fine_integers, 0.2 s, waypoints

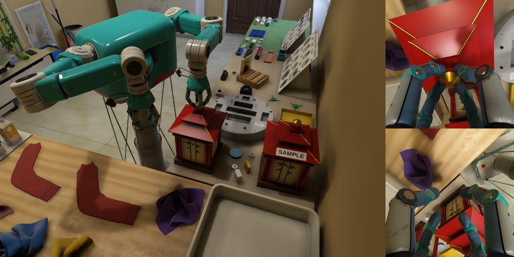R 432 -309 336, 0 0 -100, -33 95 -1, 42, tips 0 -28 123, 28 0 123, 0 27 123, -27 0 123. L 471 -75 294, 0 0 -100, -75 66 0, 21, tips 0 17 123, 17 0 123, 0 -18 124, -18 0 123. Base. Camera 967 -697 872, -49 57 -66, 78 63 -2
43172,-30864,33591,-5170,30946,-73,4155,0,-2779,12342,2765,0,12314,0,2716,12310,-2727,0,12332,47132,-7487,29400,-13016,28568,-33,2121,0,1679,12325,1686,0,12273,0,-1782,12356,-1790,0,12303,0,0,0

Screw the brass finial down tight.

43153,-30868,33603,-5169,30942,-77,4162,0,-2729,12268,2799,0,12323,0,2750,12319,-2762,0,12341,47101,-7494,29456,-13763,28225,-25,704,0,1679,12425,1586,0,12273,0,-1682,12356,-1690,0,12303,2,1,-2
